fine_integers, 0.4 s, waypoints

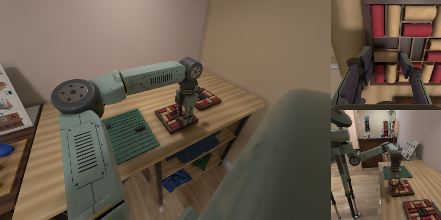R 481 -438 42, 0 0 -100, 97 -26 0, 48. Base. Camera 217 -59 474, 55 -53 -65, -70 -72 0
48065,-43836,4195,24886,19158,1,4845,0,0,0

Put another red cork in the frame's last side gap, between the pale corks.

48859,-42445,7026,25449,18390,24,5435,-1,26,0
